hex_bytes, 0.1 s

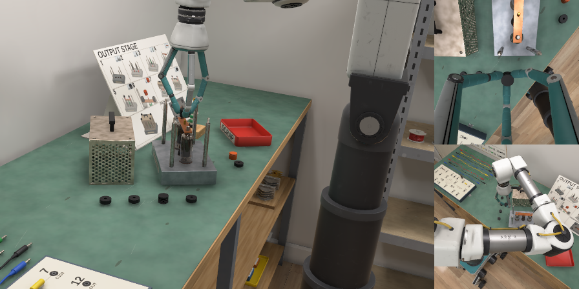R -43 357 1134, 0 100 0, 95 0 -30, 17, tips 0 -14 198, 14 7 199, -14 8 199. Base. Camera 560, 3 36 93, 100 -9 0

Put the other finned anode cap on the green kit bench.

6E28447F9800800800FC2800800800800800800800800800800800800
